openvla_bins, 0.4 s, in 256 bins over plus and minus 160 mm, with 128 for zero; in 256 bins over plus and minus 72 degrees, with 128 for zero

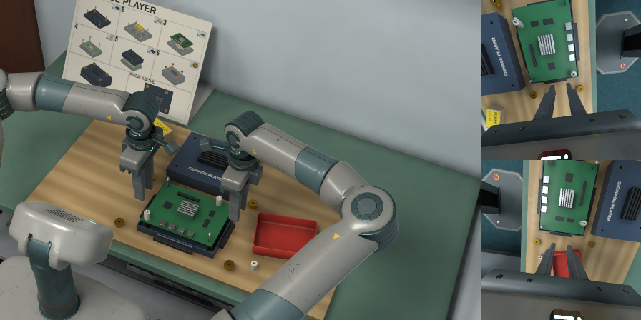R -7 119 1680, -7 70 72, 39 -64 66, 29. L -236 72 1733, -7 69 72, -38 65 -65, 29. Base. Camera 2214, 7 -69 -72

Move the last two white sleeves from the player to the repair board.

104 112 173 128 128 128 57 134 154 119 128 128 128 57 128 128 128
